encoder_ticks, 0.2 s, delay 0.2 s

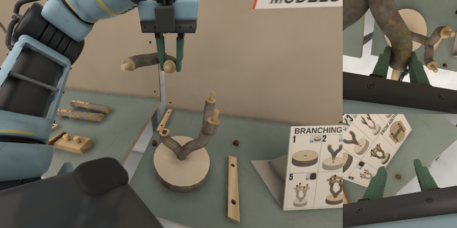R joints 94 62 -25 121 -117 100 41, 541 -374 325, 69 -3 -72, -5 -100 0, 50. L joints 165 47 -88 98 -63 115 85, 444 266 442, 12 7 -99, 48 -88 0, 31. Torso joints 318. Base. Head 41 36. Camera 207 58 514, 61 53 -59, 66 -75 0
3122,2754,1759,3420,719,3186,2515,50,3922,2577,1042,3164,1328,3361,3017,31,318,0,0,2048,2515,2458

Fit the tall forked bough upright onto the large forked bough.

3122,2754,1758,3418,718,3185,2514,51,3921,2575,1041,3162,1326,3362,3016,1,318,-29,32,2047,2514,2458
